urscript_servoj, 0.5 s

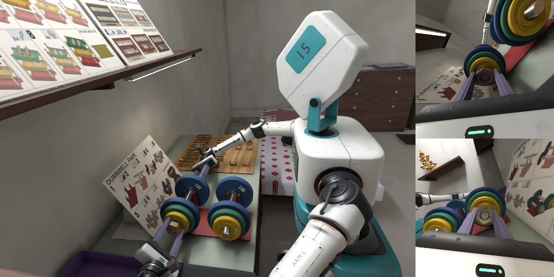R joints 72 41 -97 62 6 70 -81, 545 -89 100, -1 100 0, 84 1 -54, 44. L joints 59 50 -69 60 -17 78 -149, 545 189 100, 6 -100 -7, -68 1 -73, 53. Torso joints 267. Base. Camera 220 764 695, 26 -88 -40, -97 -24 -10
servoj([1.2644, 0.7234, -1.6912, 1.0801, 0.0961, 1.2294, -1.4175]) # right
rq_move(167) # right
servoj([1.0320, 0.8718, -1.1965, 1.0457, -0.2995, 1.3627, -2.6005]) # left
rq_move(150) # left
set_torso([0.267])
set_base([0.000, 0.000, 0.0000])

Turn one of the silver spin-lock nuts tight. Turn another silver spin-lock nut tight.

servoj([1.1811, 0.7186, -1.5199, 1.0601, -0.0452, 1.2482, -2.1968]) # right
rq_move(141) # right
servoj([1.1492, 0.8795, -1.3928, 1.0216, -0.1973, 1.3769, -1.8033]) # left
rq_move(142) # left
set_base([0.000, 0.000, -0.0002])
